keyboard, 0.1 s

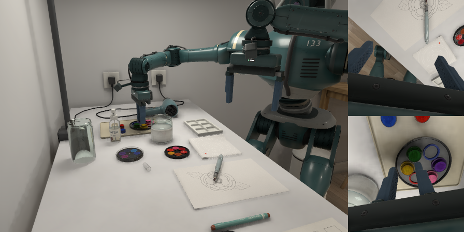R -131 332 950, 0 100 0, -39 -1 92, 31. L 197 171 623, 0 100 0, -79 0 62, 110. Base. Camera 379, 0 32 95, 100 0 0

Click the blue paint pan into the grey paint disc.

R> a10 r1 s6 q3 z2
